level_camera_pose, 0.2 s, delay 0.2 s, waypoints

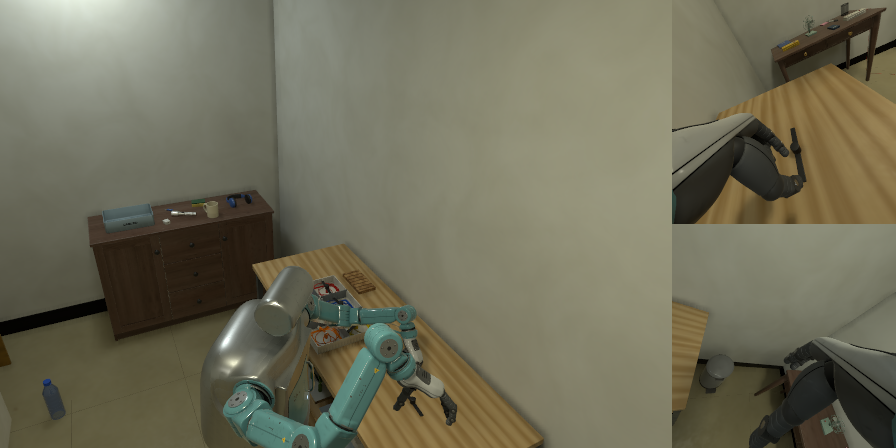R 224 867 751, 0 100 0, 98 0 -22, 96, tips 15 -12 123, 21 106 124, 4 106 125. L 303 1314 1317, -27 96 -10, -64 -10 76, 20, tips 15 -23 124, 15 -71 126, 7 -43 74. Base. Camera 1406, 1 46 89, 100 -3 0
R556717438500600500598500478096t500500500i500500500m500500500 L576828579473596490436490576020t500500500i500500500m500500500 B500500500

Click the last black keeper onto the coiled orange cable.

L583834565469594486459500591020
